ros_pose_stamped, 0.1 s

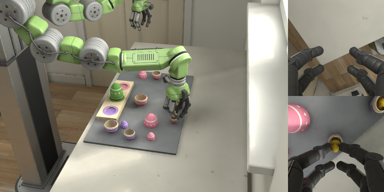R 639 -109 68, 0 0 -100, 68 73 0, 9, tips 19 -13 147, 18 12 146, -18 8 145, -18 -10 145. L 342 514 156, 0 0 -100, -49 -87 0, 43, tips 18 30 147, 18 -29 146, -18 -29 146, -18 29 146. Base. Camera 800 -1234 946, -21 79 -57, 97 23 -3
right_pose: {position: {x: 0.6394, y: -0.1095, z: 0.0677}, orientation: {x: -0.367, y: -0.930, z: -0.001, w: 0.001}}
right_gripper: {position: 0.0093}
right_thumb: {thumb_x: 0.0186, thumb_y: -0.0134, thumb_z: 0.1466}
right_index: {index_x: 0.0184, index_y: 0.0118, index_z: 0.1463}
right_middle: {middle_x: -0.0184, middle_y: 0.0080, middle_z: 0.1450}
right_ring: {ring_x: -0.0184, ring_y: -0.0100, ring_z: 0.1454}
left_pose: {position: {x: 0.3415, y: 0.5135, z: 0.1560}, orientation: {x: -0.967, y: 0.253, z: -0.001, w: 0.000}}
left_gripper: {position: 0.0434}
left_thumb: {thumb_x: 0.0184, thumb_y: 0.0300, thumb_z: 0.1467}
left_index: {index_x: 0.0184, index_y: -0.0294, index_z: 0.1465}
left_middle: {middle_x: -0.0184, middle_y: -0.0294, middle_z: 0.1465}
left_ring: {ring_x: -0.0184, ring_y: 0.0294, ring_z: 0.1465}
base: {forward: 0.0000, left: 0.0000, turn_left: 0.000}

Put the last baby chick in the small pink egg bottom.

right_pose: {position: {x: 0.6393, y: -0.1093, z: 0.0600}, orientation: {x: -0.368, y: -0.930, z: -0.002, w: 0.001}}
right_gripper: {position: 0.0000}
right_thumb: {thumb_x: 0.0186, thumb_y: -0.0105, thumb_z: 0.1464}
right_index: {index_x: 0.0184, index_y: 0.0080, index_z: 0.1451}
right_middle: {middle_x: -0.0184, middle_y: 0.0081, middle_z: 0.1450}
right_ring: {ring_x: -0.0184, ring_y: -0.0102, ring_z: 0.1454}
left_pose: {position: {x: 0.3416, y: 0.5136, z: 0.1559}, orientation: {x: -0.967, y: 0.253, z: 0.000, w: 0.000}}
left_gripper: {position: 0.0439}
left_thumb: {thumb_x: 0.0184, thumb_y: 0.0302, thumb_z: 0.1468}
left_index: {index_x: 0.0184, index_y: -0.0298, index_z: 0.1465}
left_middle: {middle_x: -0.0184, middle_y: -0.0298, middle_z: 0.1465}
left_ring: {ring_x: -0.0184, ring_y: 0.0298, ring_z: 0.1465}
base: {forward: -0.0001, left: 0.0001, turn_left: 0.000}
